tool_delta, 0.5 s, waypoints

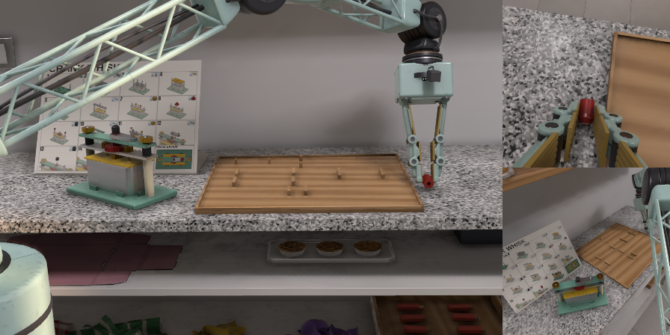R 375 452 1525, -2 93 -36, -100 0 6, 22. Base. Camera 492, -1 27 96, 100 3 0

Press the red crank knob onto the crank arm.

R557591372501459474478 B500500500
